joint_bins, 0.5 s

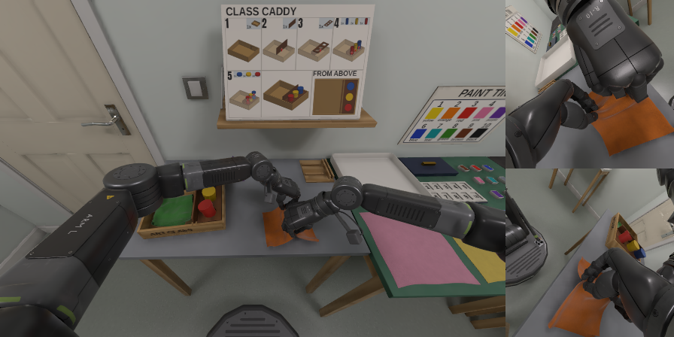R joints 70 57 -89 116 94 -49 -47, 358 -134 68, 8 1 -100, -10 99 0, 0, tips 13 36 124, 24 49 125, 6 50 126, -10 43 56, -22 42 51. L joints 77 9 -93 76 91 -47 -21, 456 -123 68, -3 0 -100, -11 99 0, 0, tips 16 -36 125, 24 -50 125, 6 -51 125, -10 -43 56, -22 -42 51. Torso joints 298. Base. Head 0 42. Camera 94 -2 612, 72 0 -70, 0 -100 0

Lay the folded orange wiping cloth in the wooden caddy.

136 135 136 140 134 122 128 0 128 128 128 128 128 128 128 128 128 128 128 128 128 128 128 142 133 128 141 132 127 140 0 128 128 128 128 128 128 128 128 128 128 128 128 128 128 128 127 128 128 128 128 128
